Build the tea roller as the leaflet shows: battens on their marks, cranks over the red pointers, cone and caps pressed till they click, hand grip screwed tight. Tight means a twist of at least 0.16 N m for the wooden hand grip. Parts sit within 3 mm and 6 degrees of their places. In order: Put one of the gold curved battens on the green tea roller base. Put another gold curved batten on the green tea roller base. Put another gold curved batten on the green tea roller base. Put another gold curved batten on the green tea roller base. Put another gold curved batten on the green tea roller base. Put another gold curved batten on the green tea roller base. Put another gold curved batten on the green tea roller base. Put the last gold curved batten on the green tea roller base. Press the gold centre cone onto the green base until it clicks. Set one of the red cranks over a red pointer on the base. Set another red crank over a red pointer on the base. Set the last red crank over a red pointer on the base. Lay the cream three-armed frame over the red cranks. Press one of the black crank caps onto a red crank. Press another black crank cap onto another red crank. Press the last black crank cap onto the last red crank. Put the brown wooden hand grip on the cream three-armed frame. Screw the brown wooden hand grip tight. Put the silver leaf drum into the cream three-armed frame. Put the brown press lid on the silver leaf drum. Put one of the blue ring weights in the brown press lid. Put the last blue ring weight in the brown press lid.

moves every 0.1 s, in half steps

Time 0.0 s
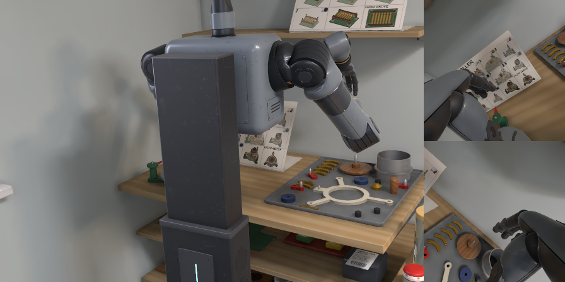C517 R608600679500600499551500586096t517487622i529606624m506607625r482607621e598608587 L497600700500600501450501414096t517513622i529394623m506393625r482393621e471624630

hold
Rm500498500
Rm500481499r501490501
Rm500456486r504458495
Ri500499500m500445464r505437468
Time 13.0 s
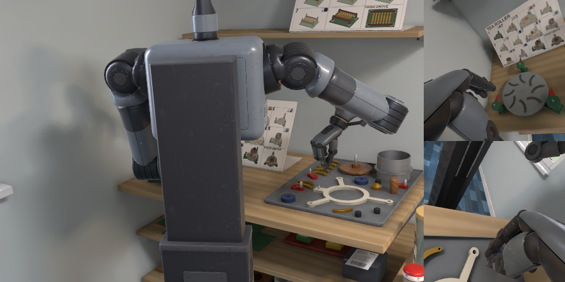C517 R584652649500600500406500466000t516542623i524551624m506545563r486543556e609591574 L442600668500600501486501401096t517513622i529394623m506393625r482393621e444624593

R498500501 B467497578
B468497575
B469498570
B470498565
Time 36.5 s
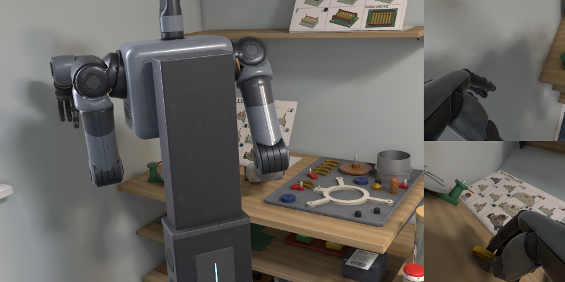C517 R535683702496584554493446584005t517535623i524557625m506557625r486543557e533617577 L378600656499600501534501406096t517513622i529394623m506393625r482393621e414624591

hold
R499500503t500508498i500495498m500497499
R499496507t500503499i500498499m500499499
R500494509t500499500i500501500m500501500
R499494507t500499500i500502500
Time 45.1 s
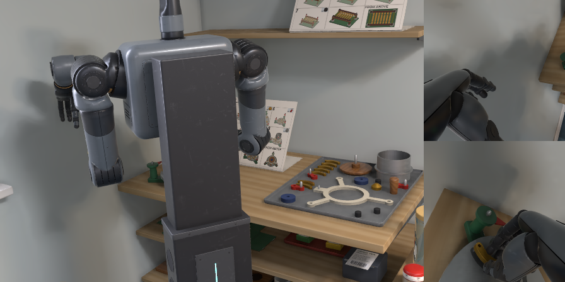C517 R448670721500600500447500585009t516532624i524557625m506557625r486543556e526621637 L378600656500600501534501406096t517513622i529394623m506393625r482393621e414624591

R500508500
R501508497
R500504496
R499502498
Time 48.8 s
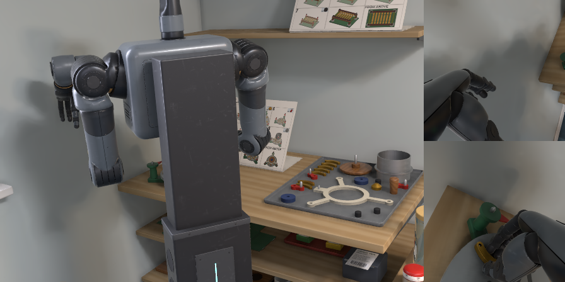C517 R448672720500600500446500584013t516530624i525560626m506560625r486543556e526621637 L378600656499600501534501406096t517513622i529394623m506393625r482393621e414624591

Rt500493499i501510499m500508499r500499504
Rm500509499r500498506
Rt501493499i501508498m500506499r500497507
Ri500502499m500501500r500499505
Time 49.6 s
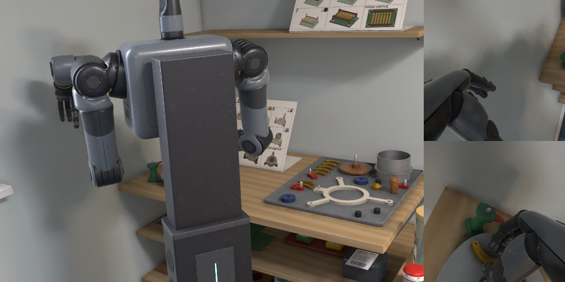C517 R451668720500600500448500585015t518533622i525564623m506564623r487541564e528621636 L378600656500600501534501406096t517513622i529394623m506393625r482393621e414624591

R571472484500514500500t500495501i500503501m500502501r500499502
R592480482500518500500t499496501i500502501m500501501r500499502
R602486479500522500500t499493502m500503502r500500503
R604490478500526500500
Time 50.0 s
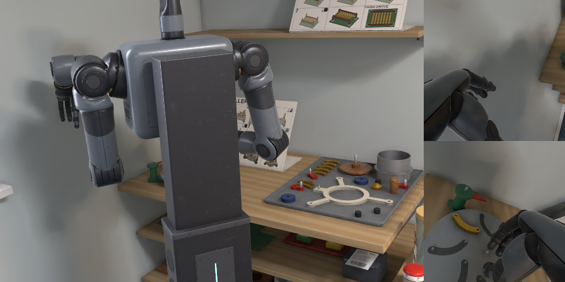C517 R472664715500600501461499592020t517529623i525566624m506565624r487540566e538622626 L378600656500600501534501406096t517513622i529394623m506393625r482393621e414624591

R604494478499526498500t500498501
R604498478499526498500
R605500477500528500500
R605500477500528500500
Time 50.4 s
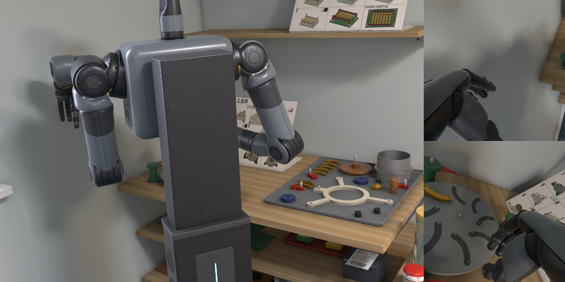C517 R495664710499600500481499598021t517528624i525565624m506566625r487540567e548621612 L378600656500600501534501406096t517513622i529394623m506393625r482393621e414624591

R604500480499528498500e535484446
R604502478499528498500
R604506478499528498500
R604506478500528500500
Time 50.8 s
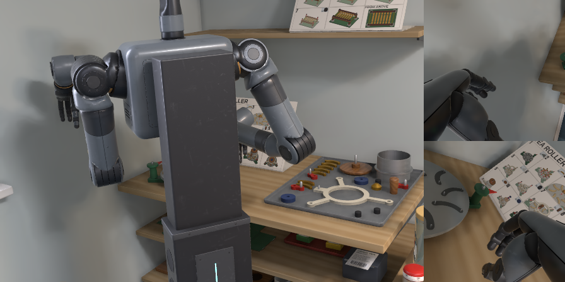C517 R518664706500600500502500600021t517528624i525565624m506566625r487540567e554618600 L378600656500600501534501406096t517513622i529394623m506393625r482393621e414624591

R604506478500526500500
R604506478499526498500
R604508480499528498500
R604510480500528500500
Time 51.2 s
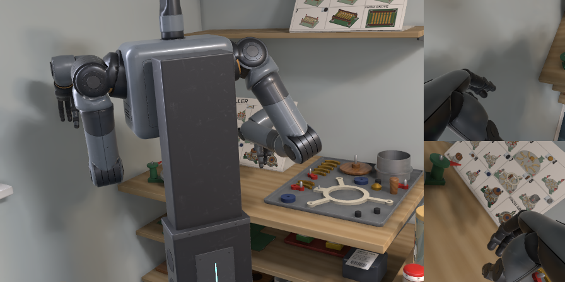C517 R541666701500600500523500597021t517528624i525565624m506566625r487540567e557614590 L378600656500600501534501406096t517513622i529394623m506393625r482393621e414624591

R604514478500528500500
R604514478499528498500e508488476
R604516478499528498500e509488482
R604518480499526498500
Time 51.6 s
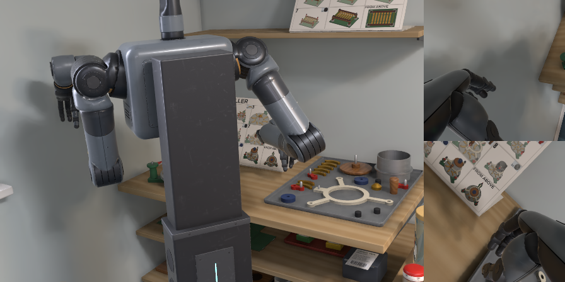C517 R564669696500600500543500590021t517528624i525565624m506566625r487540567e558611584 L378600656500600501534501406096t517513622i529394623m506393625r482393621e414624591

R596520482502524499500
R583524482502522499500
R562526486499516498500
R541526492499508498500
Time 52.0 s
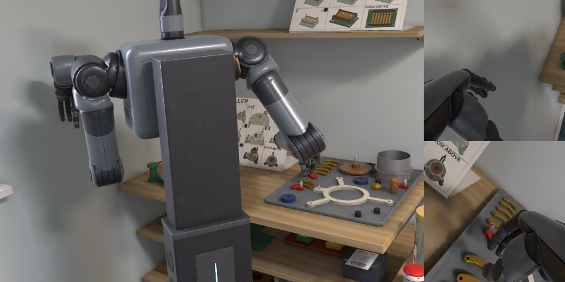C517 R581675692500600500555500583021t517528624i525565624m506566625r487540567e558611583 L378600656499600501534501406096t517513622i529394623m506393625r482393621e414624591

R523520497
R508510498500502500500
hold
R498498501
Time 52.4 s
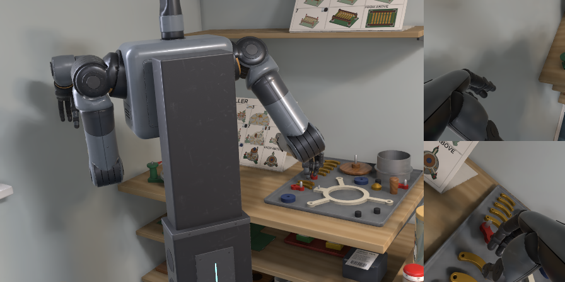C517 R583677692500600500556500583021t517528624i525565624m506566625r487540567e558611584 L378600656499600501534501406096t517513622i529394623m506393625r482393621e414624591

R498498501
hold
R498502501
R490510503
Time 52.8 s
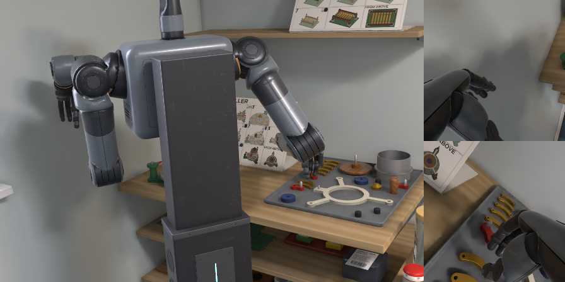C517 R582677692500600500556500583021t517528624i525565624m506566625r487540567e558611584 L378600656499600501534501406096t517513622i529394623m506393625r482393621e414624591

R483518506502502499500
R488522506
R493526504500502500500
R496524502
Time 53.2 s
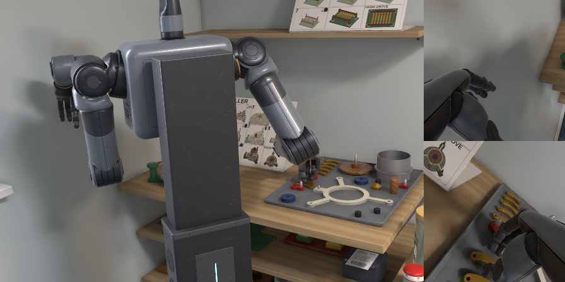C517 R580682693500600500557500582021t517528624i525565624m506566625r487540567e555614586 L378600656500600501534501406096t517513622i529394623m506393625r482393621e414624591

R500518500
R499510498
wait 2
R502508499
hold
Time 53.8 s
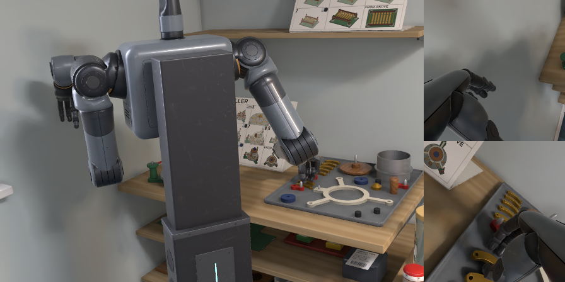C517 R580683693500600500557500582021t517528623i525565624m506566625r487540567e554614586 L378600656500600501534501406096t517513622i529394623m506393625r482393621e414624591

R502506499t500499501
R501504497t500502501i500499501m500497500
Rt500505500i500497500m500495500
Rt500506500i500496500m500495500
R502504499t500507500i499495500m500495500
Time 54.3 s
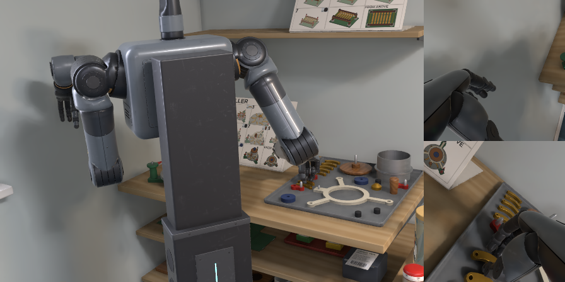C517 R580683693500600500557500582016t517530624i525563624m506562625r487540567e554614586 L378600656500600501534501406096t517513622i529394623m506393625r482393621e414624591

Rt500507499i500496500m500495500
Rt500509499i500495500m500494500
Rt500510499i500495500m500499500
Rt500504499i500495500
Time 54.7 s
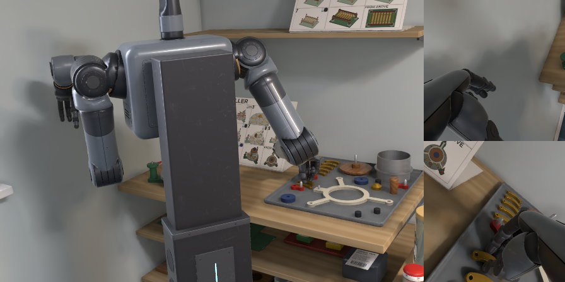C517 R580683693500600500557500582010t516532625i524558625m506558626r487540567e554614586 L378600656500600501534501406096t517513622i529394623m506393625r482393621e414624591

R502506499t501507498i500499500m500497499
Rt501511496i500497498m500494497r500500498
Rt502516495i500495498m500492497r500500497
Rt502517495i500494498
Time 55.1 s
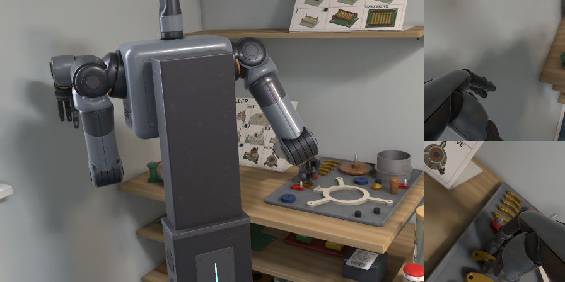C517 R579683693500600500557500582008t516533624i524557625m506557625r487540565e554614586 L378600656500600501534501406096t517513622i529394623m506393625r482393621e414624591

Rr500500497
Rr500500497
R503502501r500500497
R499490503r500500497
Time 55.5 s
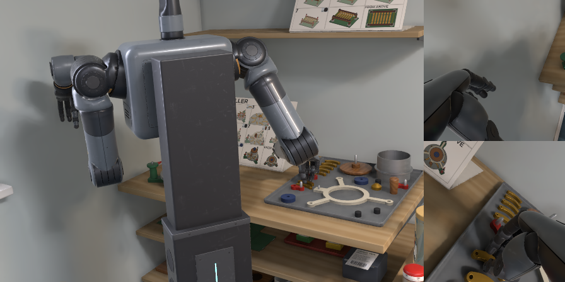C517 R579683693500600500557500582007t516533624i524558625m506556625r487540562e554614586 L378600656500600501534501406096t517513622i529394623m506393625r482393621e414624591

R493474504500498500500
R470462511500490500500r500501497
R445460519500480500500e519490502
R423462530500468500500e528488510
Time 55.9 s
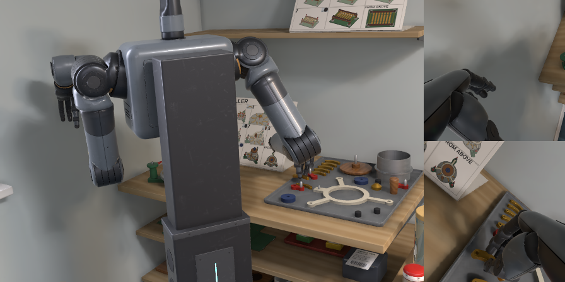C517 R573676696500600500551500586007t517534624i524558625m506557625r487541558e556613586 L378600656499600501534501406096t517513622i529394623m506393625r482393621e414624591

R412468534500458500500i499493497r500501498
R405472538500452500500
R403476539500448500500
R403480539500446500500
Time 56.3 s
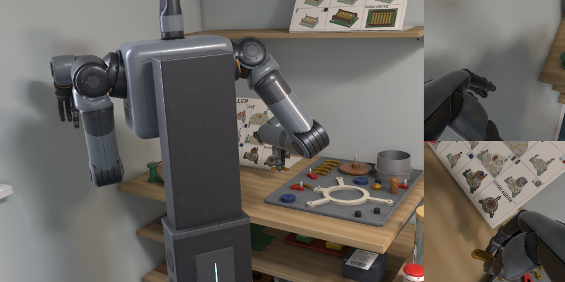C517 R553670704501600500518500598007t517534624i524558625m506557625r487542556e563610592 L378600656499600501534501406096t517513622i529394623m506393625r482393621e414624591

R401480539501446502500
R401482539499446503500
R403486539498446501500
R403488539500446500500
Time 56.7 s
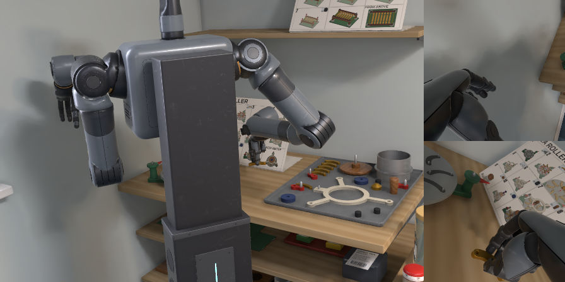C517 R531666713501600500477500597007t517534624i524558625m506557625r487542556e570608606 L378600656499600501534501406096t517513622i529394623m506393625r482393621e414624591

R402488541501446502500
R402488541501444502500
R402490541501444502500
R402494541501444502500
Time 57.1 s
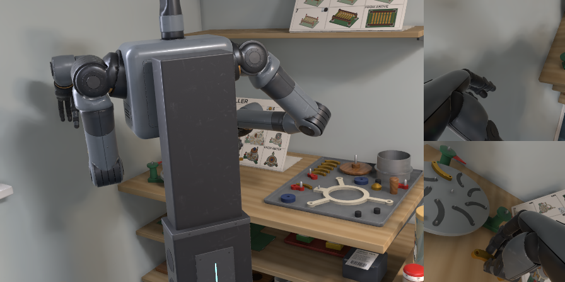C517 R510664722501600500439500579007t517534624i524558625m506557625r487542556e571604627 L378600656499600501534501406096t517513622i529394623m506393625r482393621e414624591

R402496541500446500500
R403498543500446500500
R403500543499448503500
R412506538499454503500
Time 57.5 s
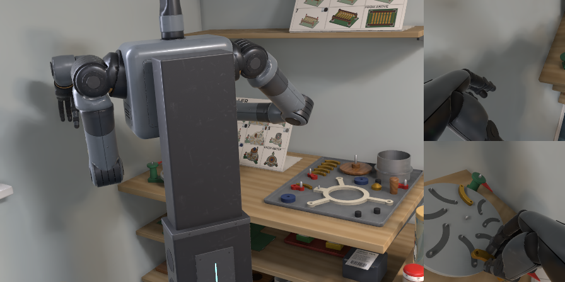C517 R488664731501600500413501548007t517534624i524558625m506557625r487542556e561602649 L378600656499600501534501406096t517513622i529394623m506393625r482393621e414624591

R426512531501462502500
R448518522501474502500
R471518513500486500500
R487512505
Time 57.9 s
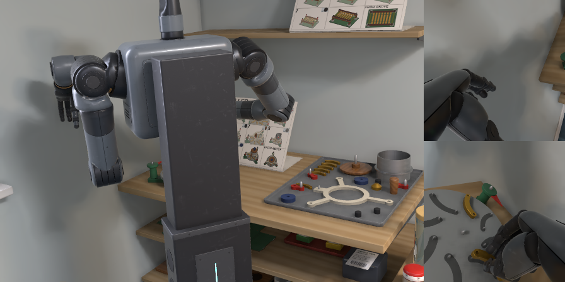C517 R476668736501600499404501529007t517534624i524558625m506557625r487542556e549601660 L378600656499600501534501406096t517513622i529394623m506393625r482393621e414624591

hold
hold
hold
R503502501501498502500t500515496r500501500
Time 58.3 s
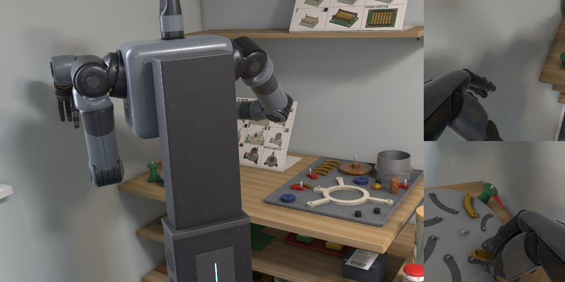C517 R476668736500600500404500529007t517534624i524558625m506557625r487542556e549601660 L378600656499600501534501406096t517513622i529394623m506393625r482393621e414624591

R504504503501494502500
R504506503
R498506501
R498506501
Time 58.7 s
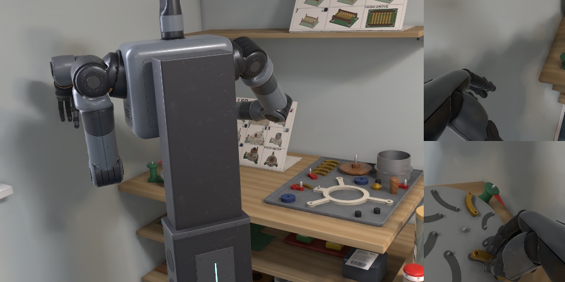C517 R476670736500600500403500526007t516534625i524558625m506557625r486543556e548601660 L378600656499600501534501406096t517513622i529394623m506393625r482393621e414624591

R498504501
R501504502
R504502503
R504502500
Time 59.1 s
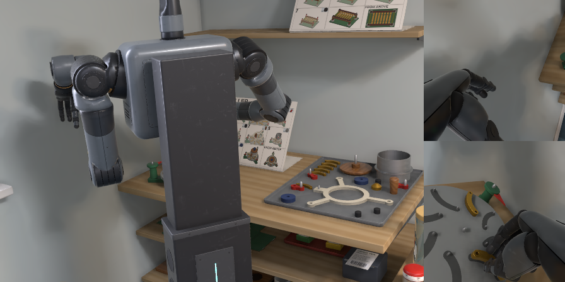C517 R476670737500600500403500526007t516534625i524558625m506557625r486543556e547602660 L378600656500600501534501406096t517513622i529394623m506393625r482393621e414624591

R505504497
R504504498
R499504498
R500504500499500498500t502514495m500492496
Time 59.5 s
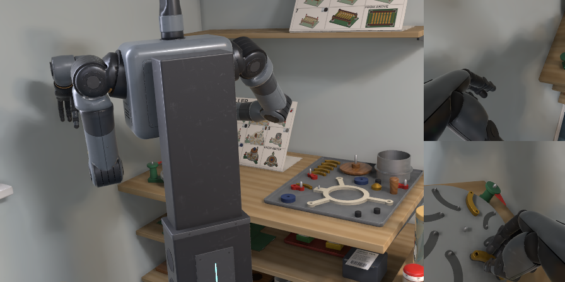C517 R476671736500600500403500526007t515534624i524558625m506558625r486543556e548602660 L378600656500600501534501406096t517513622i529394623m506393625r482393621e414624591

R501506502
R502508504
R503510501
R503508501
